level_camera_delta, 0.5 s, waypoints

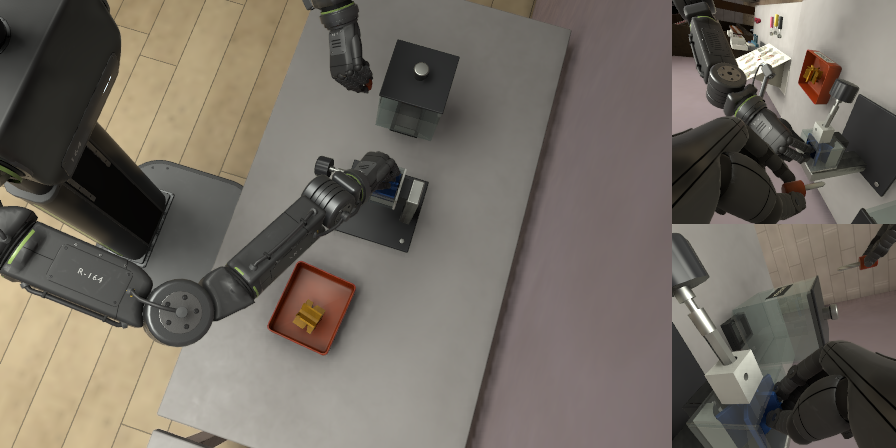R 97 1080 364, 53 84 -6, 28 -10 95, 0, tips 12 33 104, 20 45 105, 5 45 105, -9 35 47, -18 35 43. L 53 977 513, 61 77 -20, 31 0 95, 4, tips 13 -27 105, 13 -49 106, 5 -38 54, -8 -35 48, -18 -34 44. Base. Camera 1251, 0 97 25, 100 0 0

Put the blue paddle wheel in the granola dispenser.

R500500500500500500506t500497500i500504500m500504500r500500500l500500500 L500500500500500500496t501491497i501509497m500500500r500500500l500500500 B500500500
